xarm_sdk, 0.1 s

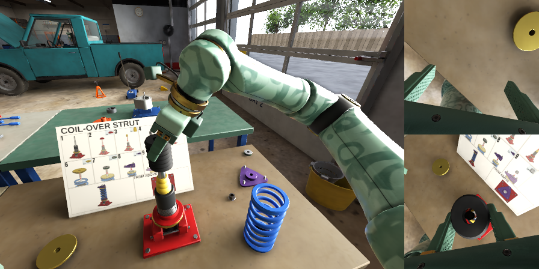R 531 -134 305, 38 36 -85, 70 -71 1, 48. L 501 239 138, 0 0 -100, 35 -94 0, 110. Base. Head -33 30. Camera 219 -49 514, 73 -47 -50, -54 -84 0
right.set_servo_cartesian([530.9, -134.4, 304.8, 179.3, -31.7, 45.1])
right.set_gripper_position(373)
left.set_servo_cartesian([501.4, 238.7, 137.7, 179.8, -0.1, 20.5])
left.set_gripper_position(850)
base.move(0.0, 0.0, 0.0)
head.move(-32.5, 29.7)

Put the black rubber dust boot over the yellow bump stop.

right.set_servo_cartesian([530.4, -134.8, 277.5, 179.4, -31.7, 45.1])
right.set_gripper_position(352)
left.set_servo_cartesian([501.2, 238.7, 137.9, 179.8, -0.1, 20.5])
